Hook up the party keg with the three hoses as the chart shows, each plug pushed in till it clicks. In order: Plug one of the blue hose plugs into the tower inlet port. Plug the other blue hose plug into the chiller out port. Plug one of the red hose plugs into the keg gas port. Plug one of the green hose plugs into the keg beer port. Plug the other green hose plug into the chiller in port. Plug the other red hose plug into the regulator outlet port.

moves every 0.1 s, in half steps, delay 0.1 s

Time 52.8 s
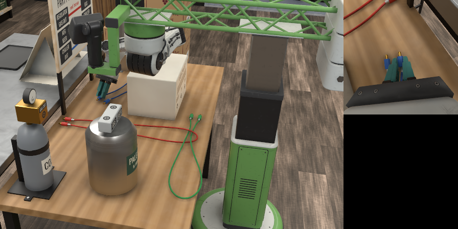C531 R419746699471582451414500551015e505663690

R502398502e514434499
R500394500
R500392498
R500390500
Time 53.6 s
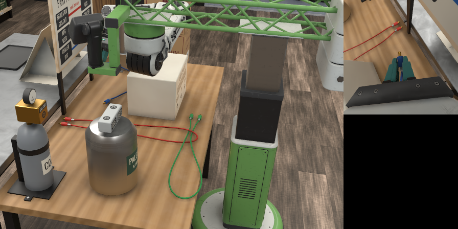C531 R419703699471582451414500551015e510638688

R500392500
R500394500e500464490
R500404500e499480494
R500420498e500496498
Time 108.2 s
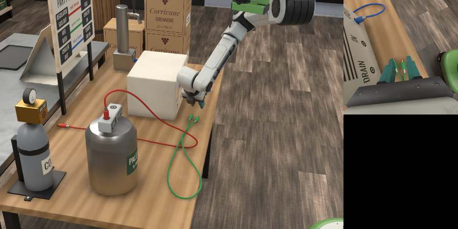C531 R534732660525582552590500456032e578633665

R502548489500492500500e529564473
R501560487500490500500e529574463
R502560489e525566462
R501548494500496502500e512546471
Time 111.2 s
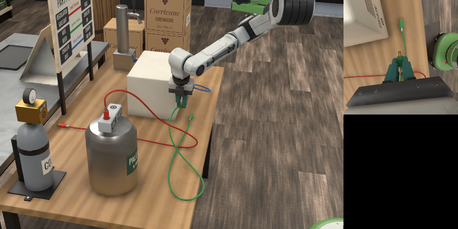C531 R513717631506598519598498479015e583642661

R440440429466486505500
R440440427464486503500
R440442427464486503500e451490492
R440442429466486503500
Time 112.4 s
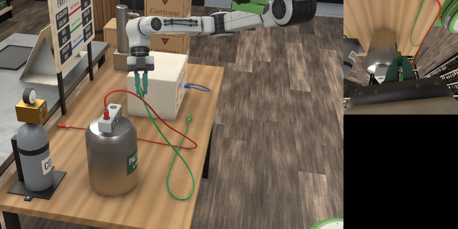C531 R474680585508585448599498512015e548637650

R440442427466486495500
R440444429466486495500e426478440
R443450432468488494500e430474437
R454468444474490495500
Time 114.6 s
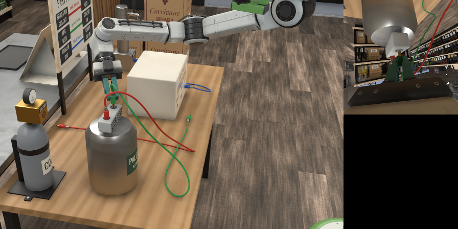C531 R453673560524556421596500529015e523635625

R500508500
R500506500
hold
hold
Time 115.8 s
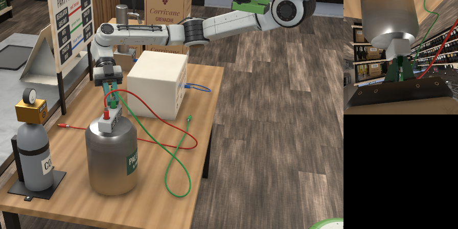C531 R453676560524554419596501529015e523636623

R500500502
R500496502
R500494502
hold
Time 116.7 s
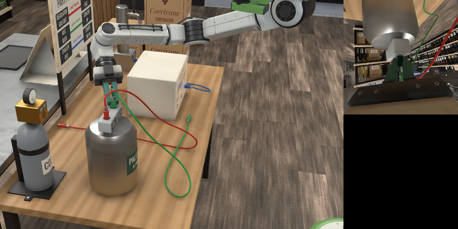C531 R453676560524556421596501529015e524636624

hold
hold
hold
hold
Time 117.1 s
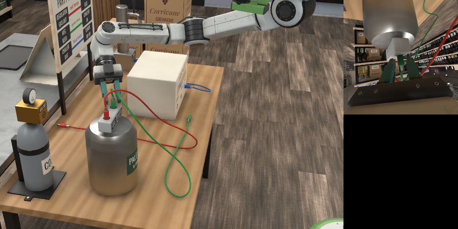C531 R453675560523556421596501529032e524636624

R499498504
R497496513
R490488531
R484482550
R482478563
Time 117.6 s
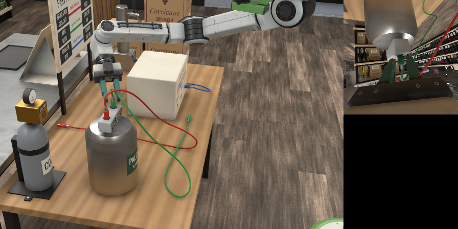C531 R452674563524556421596501529032e523634624

R482480561
R486484550
R489488533
R495494517
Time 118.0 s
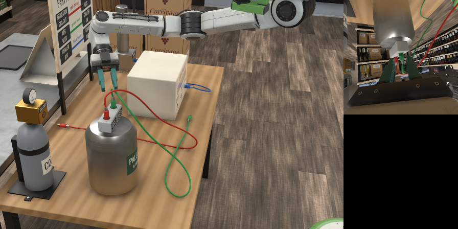C531 R449670576523556420596501529032e520629624

hold
hold
hold
R511500506504502501495e517504525
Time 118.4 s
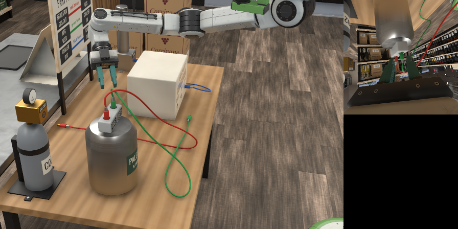C531 R448669578524556421596501529032e520627624

R527498513509506502500e538514553
R547498519513508505500
R560498522518510507500
R573498528524514507500
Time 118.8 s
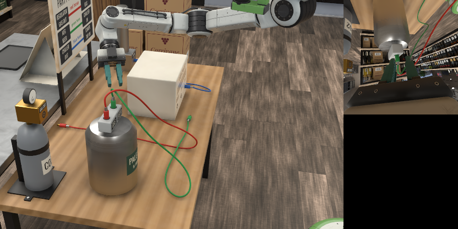C531 R455669581518563424597501525027e527630634

R585498533528516508500
R591502536528516508500e601516573
R588508541530516508500
R579520547532516506500
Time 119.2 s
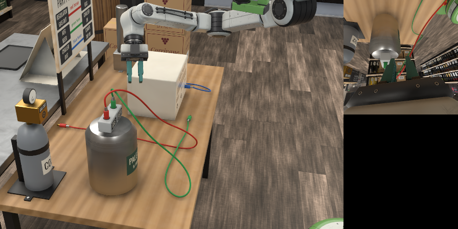C531 R473670588506578437599503513027e548636650

R570530553532514506500
R561542559532514506500
R554550562533516503500e568506523
R550558565533516503500e563504519
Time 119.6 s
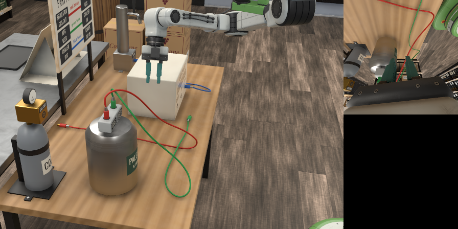C531 R487677600495590457600506502027e566638658

R547560568533514503500
R547560568533514503500
R547558568533516503500
R549560567533516501500
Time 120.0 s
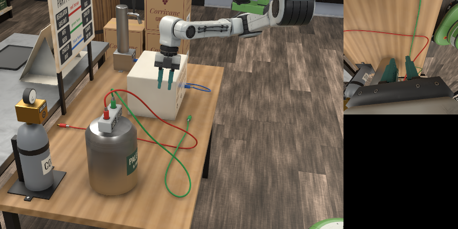C531 R497690614489598481599509493027e579640661

R549560567535516501500
R547560568535514499500
R547560568535514499500
R547562570534514497500
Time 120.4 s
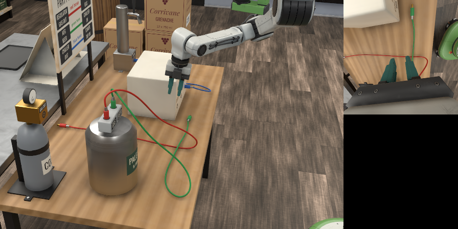C531 R507703629488599507598512484027e590643661

R549562569534514495500
R549562569536514495500
R547562570536514495500
R547562568533514493500
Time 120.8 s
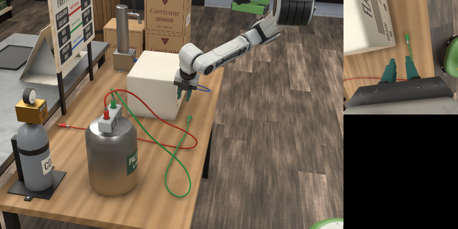C531 R517716644494594532596514478027e597645660

R545560566531514493500
R540552557530512496500
R535542548526510497500
R523530534518506496500
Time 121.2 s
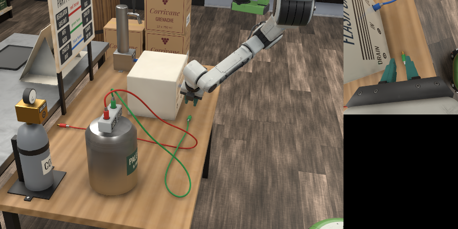C531 R527728657501585553595516472027e599648658

R515520521512504498500
R508512511
R503504505
hold
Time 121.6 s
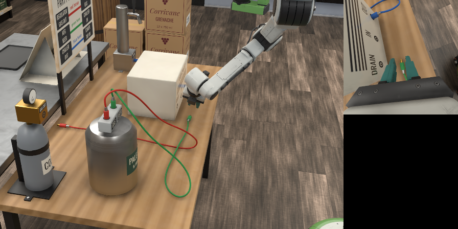C531 R529732661504581559594517471027e598650657

hold
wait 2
R495514495500498500500
R490530492500496500500
R485546489500494500500
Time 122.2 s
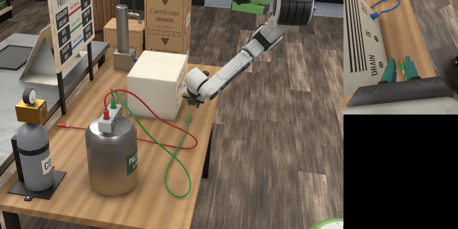C531 R529733661504581559594517471027e598651657

R483554489500494500500
R486552491
R491542498500498500500
R494530499
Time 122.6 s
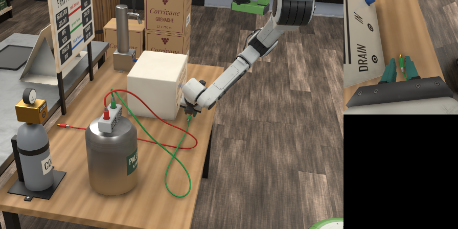C531 R526744659502581559595517474027e593655653

R496522501
hold
hold
hold
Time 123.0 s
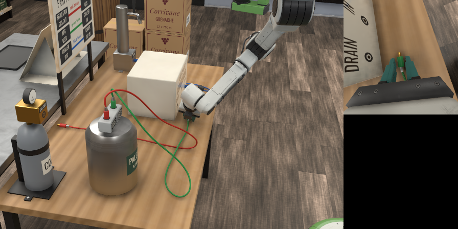C531 R525749659502581559595516475027e591658651

R500500500
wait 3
R500498500500500500473
hold
R500500500
hold
hold
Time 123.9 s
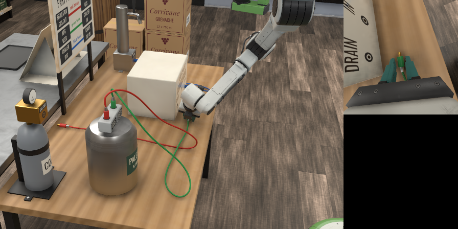C531 R525749659501581559595517475027e591657651

hold
hold
hold
R500490500
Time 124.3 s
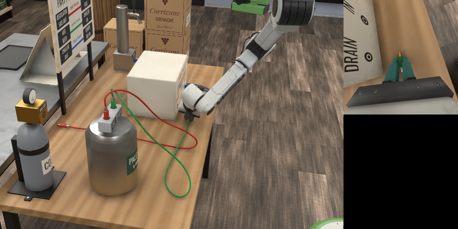C531 R525749659501581559595517475015e591658651

R500478500
R500462502500496500500
R503450505500490500500
R504452511502484498500
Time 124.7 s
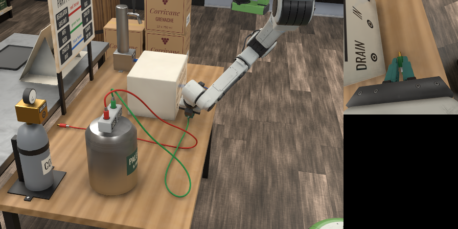C531 R525743659500581559596517477015e593656653

R506470517502474498500
R506486521499468496500e536474517
R509494525499464496500e556490503
R509498523499462496500e562500495
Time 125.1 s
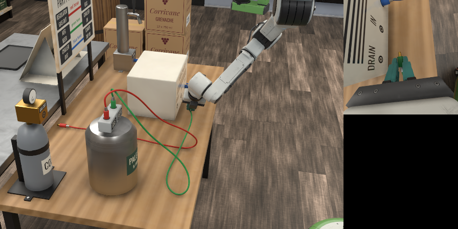C531 R526738663491581558599514496015e598648658

R509498523499462496500e562500493
R509498525501462496500e562500491
R509498525502462498500e559498490
R507500525502462498500e557498488
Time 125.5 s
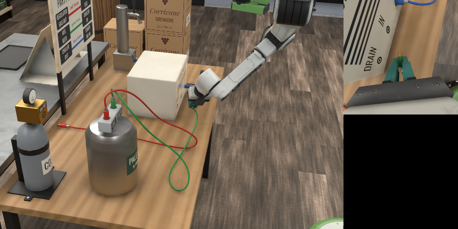C531 R528738668477581553596511524015e611648657

R507498525502462498500e552496487
R509498525502462498500e550496487
R509498525502462498500e547496488
R507498523502462498500e534486497
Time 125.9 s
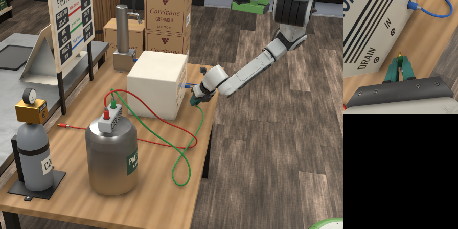C531 R530737674465582546586509550015e622648654

R507498523502462498500e519468512
R509498525504462497500e509458523
R507498525504462497500e503456526
R509500525502462498500e499458525
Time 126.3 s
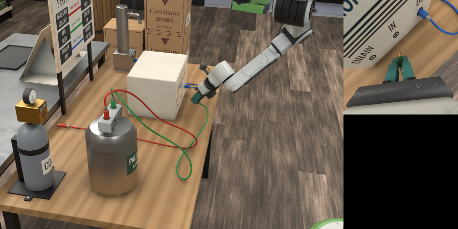C531 R531737679455581537569506572015e627642656

R509498525502462498500e498462521
R507498525504462497500
R507498525504462497500
R507500525504462499500
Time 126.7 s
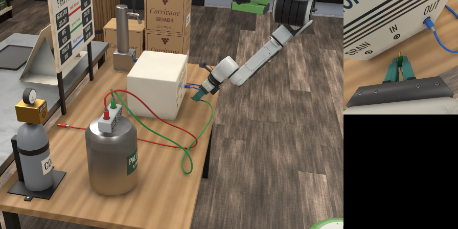C531 R533737684448582525547503588015e626634660

R505500525502464500500
R496502521502470500500
R483504518502478498500
R478508513502486500500
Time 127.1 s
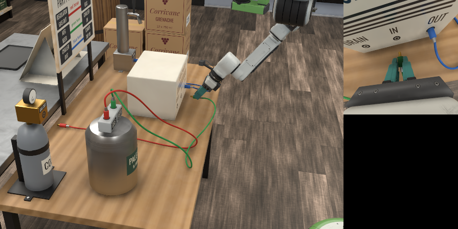C531 R533738689444582514524501597015e624630663

R479508508
R486504503
hold
hold
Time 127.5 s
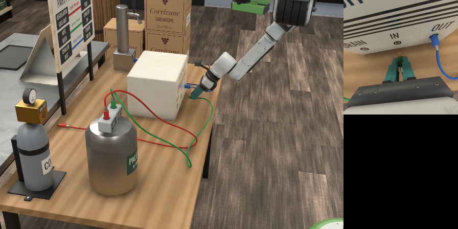C531 R529739690443582512520500598015e619632664

hold
hold
hold
hold
hold
